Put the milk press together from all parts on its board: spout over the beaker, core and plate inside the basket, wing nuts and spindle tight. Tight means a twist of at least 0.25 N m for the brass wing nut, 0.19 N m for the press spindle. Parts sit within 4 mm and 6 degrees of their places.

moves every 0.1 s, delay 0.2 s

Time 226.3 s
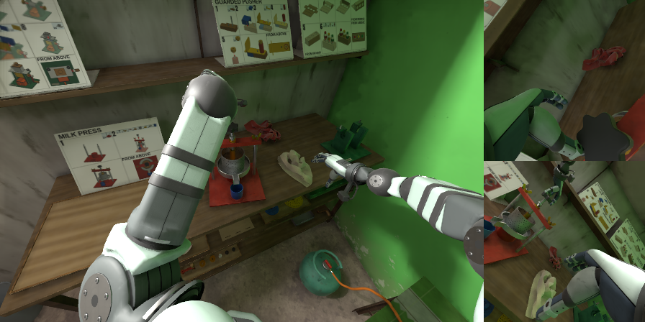C544 R572612357485591538465459584081t513490603i518589604m503590605r489590602e573543264 L484595418501600500514500401067t506501604i520422605m505421605r492466555e488533322 E537544

L530502481500497500500t508501501
L517503469500497500500t508506500e525493481
L502503465501497500500t504508499
R498498497500500500500 L485500470501497500500t500508499
R497498498 L474500480500497500500t497506499
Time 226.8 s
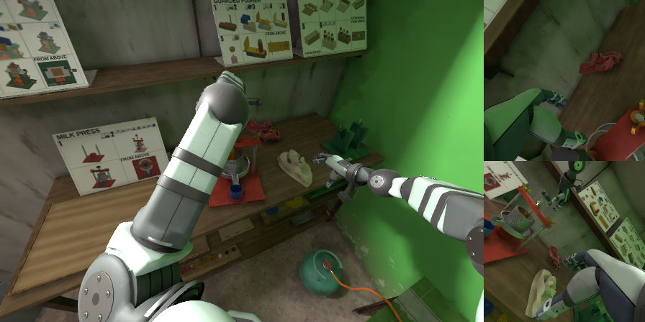C544 R572612356485591538465459584081t513490603i518589604m503590605r489590602e572542263 L494596412501600500519500402062t517496605i520422605m505421605r492466555e496531314 E537544

L468500495500497500500t495504499
L468500509500498500500t493500500
L476499522500498500500t493497500
L489499530500498500500t496495501
L506499530500497500500t500494501
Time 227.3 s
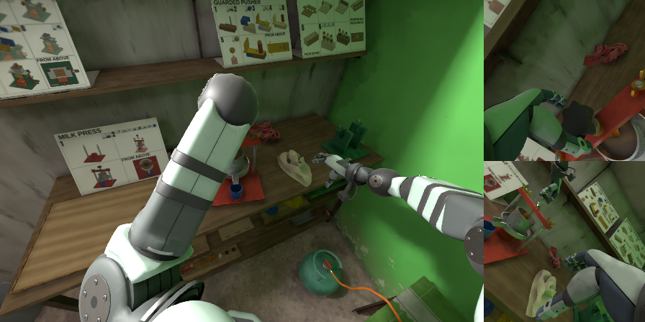C544 R572611357485591538465459584081t513490603i518589604m503590605r489590602e572543265 L481597410501600500524500403071t511506603i520422605m505421605r492466555e493529317 E537544

L519500524500497500500t503495501
L530500511500497500500t505495501
L533500497501497500500t507498501
L529501481501498500500t508501500
L520502470500498500500t506506500
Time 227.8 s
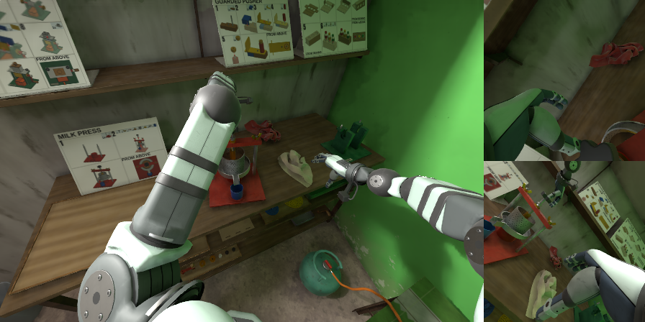C544 R572612357485591538465459585081t513490603i518589604m503590605r489590602e573543263 L487596419501600500529500404060t508495605i520422605m505421605r492466555e492536321 E537544

L503501466500498500500t501509499
L488499469t498509499
L474500480500499500500t496507499
L469500493t494504499e495498501
L470501508t494500500
